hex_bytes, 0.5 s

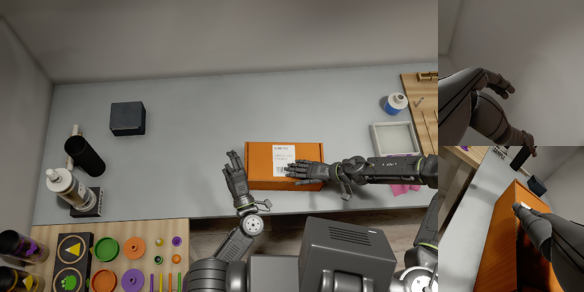R 248 1258 439, -14 99 2, -94 -14 31, 26, tips 47 87 63, 23 120 82, 1 131 83, -15 123 80, -34 103 71. L -13 1122 461, -38 37 85, 1 92 -39, 62, tips 13 -2 105, 20 -77 106, 5 -76 106, -8 -34 55, -18 -33 50. Base. Camera 2113, -4 91 42, 100 5 0

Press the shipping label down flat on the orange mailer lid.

7FD803802800800800BAE8008008007F48077F88207F48098077E98118008008007FE8018068008008003C7800800800800800800800800800800800800800800800800800800
